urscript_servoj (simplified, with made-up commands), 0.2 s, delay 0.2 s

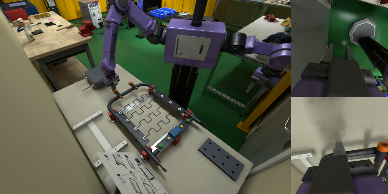R joints 154 33 -23 115 -24 -35 123, 386 -455 86, 0 0 -100, -86 51 0, 0. L joints 147 96 52 134 -29 -137 63, 340 350 251, 0 0 -100, -50 -87 0, 40. Torso joints 756. Base. Camera 979 -17 750, -65 -22 -73, -31 95 -2
right: servoj([2.6859, 0.5806, -0.4066, 2.0135, -0.4261, -0.6090, 2.1390])
right: rq_move(255)
left: servoj([2.5615, 1.6739, 0.9154, 2.3334, -0.4991, -2.3901, 1.0966])
left: rq_move(147)
set_torso([0.756])
set_base([0.000, 0.000, 0.0000])

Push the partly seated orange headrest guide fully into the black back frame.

right: servoj([2.7095, 0.5910, -0.4298, 2.0150, -0.4269, -0.6194, 2.1231])
right: rq_move(253)
set_base([0.000, 0.000, 0.0007])
